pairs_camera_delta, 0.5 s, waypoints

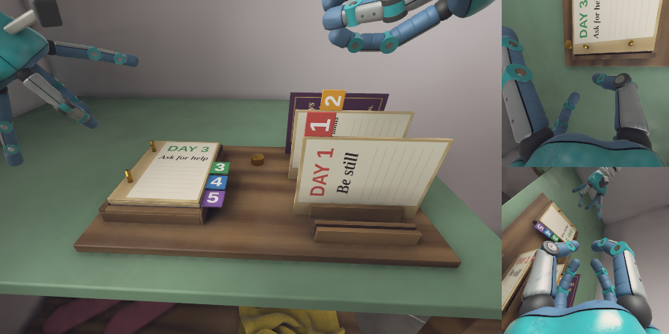R 74 -137 207, -87 17 45, 18 -75 64, 29, tips 0 -21 124, 21 0 123, 0 21 123, -21 0 123. L -225 -72 327, 38 53 76, 62 46 -63, 31, tips 0 23 123, 96 0 108, 0 -22 123, -96 0 108. Base. Head 12 34. Camera 233, 0 -83 -55

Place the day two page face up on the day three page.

R: position x=+134 y=+12 z=+44 rotation rx=+13.2 ry=-8.5 rz=-23.8 grip=-1 thumb thumb_x=+0 thumb_y=+0 thumb_z=+0 index index_x=-1 index_y=+0 index_z=+0 middle middle_x=+0 middle_y=+0 middle_z=+0 ring ring_x=+0 ring_y=+0 ring_z=+0 | L: position x=+0 y=+0 z=+0 grip=+1 thumb thumb_x=+0 thumb_y=+0 thumb_z=+0 index index_x=+1 index_y=+0 index_z=+0 middle middle_x=+0 middle_y=+0 middle_z=+0 ring ring_x=-1 ring_y=+0 ring_z=+0 | base forward=+0 left=+0 turn_left=+0.0
